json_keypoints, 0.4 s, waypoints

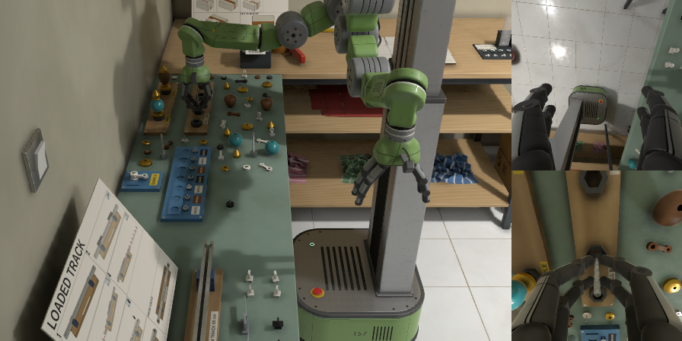R 547 -159 50, 0 0 -100, -100 1 0, 7, tips 19 -11 146, 18 12 147, -18 11 147, -18 -11 147. L 53 565 210, 0 0 -100, 100 7 0, 126, tips 18 74 147, 18 -74 147, -18 -74 147, -18 74 147. Base. Camera 343 1677 1016, 1 -83 -56, -100 0 -1
{"right": {"points": [546.5, -159.1, 169.8, 560.0, -159.6, 49.8, 533.0, -159.3, 49.8], "thumb": [18.5, -10.8, 145.9], "index": [18.4, 12.2, 146.5], "middle": [-18.4, 10.8, 146.7], "ring": [-18.4, -10.9, 146.9]}, "left": {"points": [52.7, 565.4, 329.7, 126.0, 570.1, 210.0, -19.8, 560.4, 209.5], "thumb": [18.4, 74.0, 146.6], "index": [18.4, -74.1, 146.5], "middle": [-18.4, -74.1, 146.5], "ring": [-18.4, 74.1, 146.5]}, "base": [0.0, 0.0, 0.000]}

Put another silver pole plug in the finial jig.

{"right": {"points": [545.9, -159.9, 153.0, 558.8, -159.9, 33.0, 532.8, -159.7, 33.0], "thumb": [18.5, -12.8, 147.9], "index": [18.4, 9.7, 146.2], "middle": [-18.4, 10.7, 147.0], "ring": [-18.4, -11.0, 147.1]}, "left": {"points": [52.8, 565.3, 329.8, 126.0, 570.1, 210.0, -19.8, 560.4, 209.6]}, "base": [0.0, 0.1, 0.000]}
